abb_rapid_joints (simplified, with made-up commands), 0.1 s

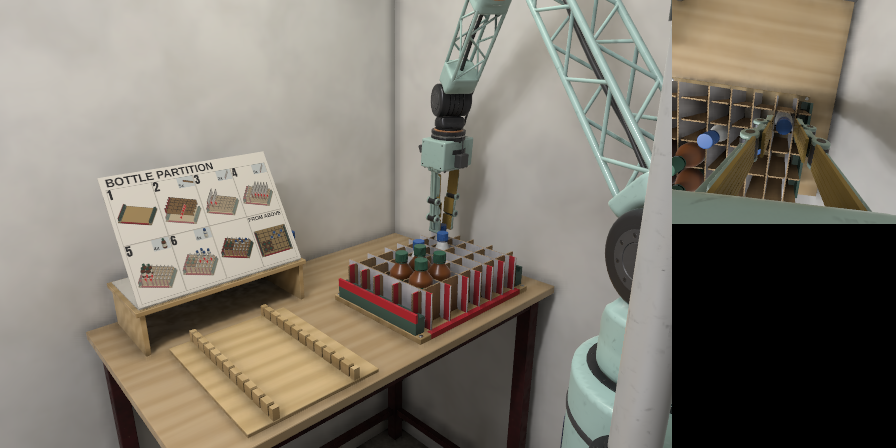R joints 26 38 104 3 35 -29, 732 -338 153, 6 0 -100, 0 -100 0, 41. Torso joints 147. Camera -198 757 620, 75 -58 -31, -62 -78 -4
MoveAbsJ [26.4,37.7,103.9,2.7,35.4,-28.6], v10, fine, tool0;
g_MoveTo 41.4;
Set_torso [146.9];

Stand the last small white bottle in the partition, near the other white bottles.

MoveAbsJ [25.7,36.5,102.9,2.4,37.7,-27.7], v150, fine, tool0;
g_MoveTo 48.4;
